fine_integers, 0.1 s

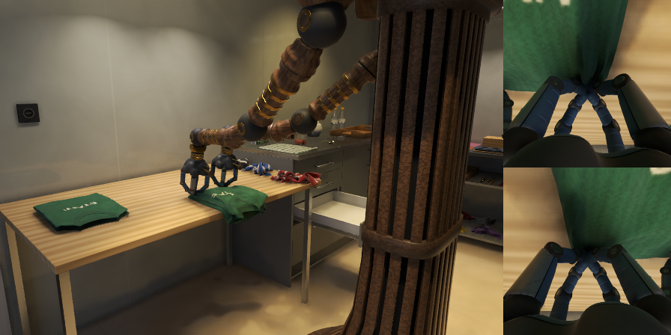R 868 -90 824, 21 0 -98, 70 70 15, 4, tips 0 -13 173, 6 -1 168, 1 11 171, -8 0 170. L 870 91 822, 20 0 -98, -69 71 -15, 4, tips 0 14 172, 11 -2 171, 0 -9 171, -8 2 170. Base. Camera -463 1078 1319, 68 -70 -22, -72 -69 0
86824,-9049,82358,11330,27149,1154,403,0,-1300,17288,571,-139,16849,57,1063,17148,-827,3,17030,87034,9114,82243,-11244,27272,-1190,358,0,1396,17250,1135,-172,17068,11,-922,17064,-782,170,16989,0,0,0

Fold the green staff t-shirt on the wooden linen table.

86685,-9072,82412,11327,27141,1150,0,0,594,15947,-1629,-31,15113,-41,-1722,15019,1668,15,15012,86918,9157,82290,-11244,27264,-1194,0,0,-398,16005,-1556,32,15040,22,1660,15031,1600,22,15062,-14,-1,-1
